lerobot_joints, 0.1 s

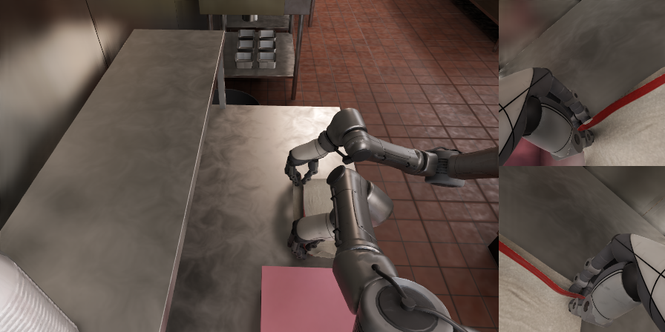R joints -5 40 10 125 37 -81 14, 492 -482 18, 1 0 -100, 100 -1 1, 4, tips 17 38 134, 25 58 135, 6 59 135, -11 53 132. L joints 90 -4 -88 76 -130 82 -75, 493 -249 17, 2 0 -100, -100 1 -2, 1, tips 17 -42 133, 25 -60 135, 6 -58 135, -11 -55 132. Torso joints 751. Camera 616 230 787, 3 -71 -71, -100 -4 0
{"right_j1.pos": -4.7, "right_j2.pos": 39.6, "right_j3.pos": 10.4, "right_j4.pos": 124.8, "right_j5.pos": 36.7, "right_j6.pos": -81.4, "right_j7.pos": 13.9, "right_grip.pos": 3, "right_thumb_x.pos": 16.6, "right_thumb_y.pos": 38.3, "right_thumb_z.pos": 133.9, "right_index_x.pos": 25.0, "right_index_y.pos": 57.6, "right_index_z.pos": 135.4, "right_middle_x.pos": 6.2, "right_middle_y.pos": 58.7, "right_middle_z.pos": 135.4, "right_ring_x.pos": -11.1, "right_ring_y.pos": 52.7, "right_ring_z.pos": 131.7, "left_j1.pos": 90.4, "left_j2.pos": -3.6, "left_j3.pos": -87.7, "left_j4.pos": 76.3, "left_j5.pos": -130.4, "left_j6.pos": 82.3, "left_j7.pos": -75.2, "left_grip.pos": 1, "left_thumb_x.pos": 17.2, "left_thumb_y.pos": -42.0, "left_thumb_z.pos": 132.9, "left_index_x.pos": 24.8, "left_index_y.pos": -59.7, "left_index_z.pos": 134.7, "left_middle_x.pos": 6.3, "left_middle_y.pos": -58.0, "left_middle_z.pos": 134.5, "left_ring_x.pos": -11.1, "left_ring_y.pos": -55.0, "left_ring_z.pos": 131.5, "t1.pos": 750.6}

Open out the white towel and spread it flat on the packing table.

{"right_j1.pos": -5.1, "right_j2.pos": 39.6, "right_j3.pos": 10.5, "right_j4.pos": 124.9, "right_j5.pos": 36.9, "right_j6.pos": -81.4, "right_j7.pos": 13.8, "right_grip.pos": 2, "right_thumb_x.pos": 16.7, "right_thumb_y.pos": 38.1, "right_thumb_z.pos": 134.4, "right_index_x.pos": 24.8, "right_index_y.pos": 56.1, "right_index_z.pos": 135.1, "right_middle_x.pos": 6.9, "right_middle_y.pos": 57.2, "right_middle_z.pos": 135.1, "right_ring_x.pos": -11.1, "right_ring_y.pos": 52.5, "right_ring_z.pos": 131.7, "left_j1.pos": 90.4, "left_j2.pos": -3.7, "left_j3.pos": -87.7, "left_j4.pos": 76.3, "left_j5.pos": -130.0, "left_j6.pos": 82.4, "left_j7.pos": -75.4, "left_grip.pos": 3, "left_thumb_x.pos": 16.5, "left_thumb_y.pos": -40.2, "left_thumb_z.pos": 133.4, "left_index_x.pos": 24.7, "left_index_y.pos": -59.5, "left_index_z.pos": 134.8, "left_middle_x.pos": 7.0, "left_middle_y.pos": -58.3, "left_middle_z.pos": 134.5, "left_ring_x.pos": -11.1, "left_ring_y.pos": -55.7, "left_ring_z.pos": 131.5, "t1.pos": 749.8}
